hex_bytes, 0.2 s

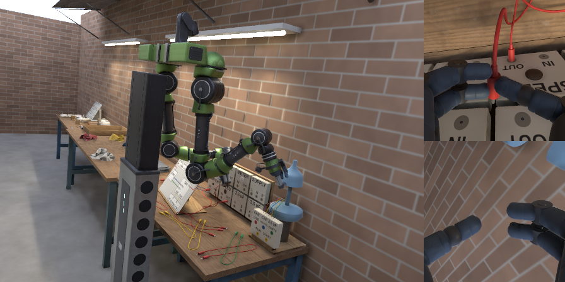R 376 388 1332, 64 66 40, 4 -55 83, 25, tips 0 -22 130, 12 20 131, -12 20 131. L 164 635 1910, 16 99 6, -34 0 94, 3, tips 0 9 125, 12 -11 129, -12 -11 129. Base. Camera 808, 2 19 98, 99 -13 0

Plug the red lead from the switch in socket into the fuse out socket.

7FD800807800800800CD280080080080080080080080080082E8A27DF7E883573CFEE800800800800800800800800800800800800
